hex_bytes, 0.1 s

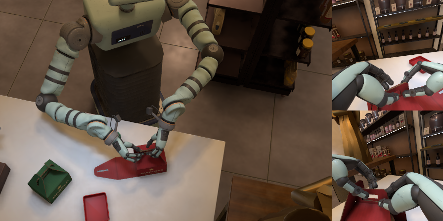R -39 1456 596, 87 48 4, 12 -14 -98, 0, tips 14 33 104, 17 44 105, 3 45 102. L -7 1431 602, -55 83 -11, -19 0 98, 17, tips 13 -25 105, 18 -55 106, 3 -55 105. Base. Camera 1581, 4 88 48, 100 -4 0

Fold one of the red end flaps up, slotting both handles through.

81680C7F57FE8087FCFFF800800800800800800800800800800800800800800800C95800800800800800800800800800800800800
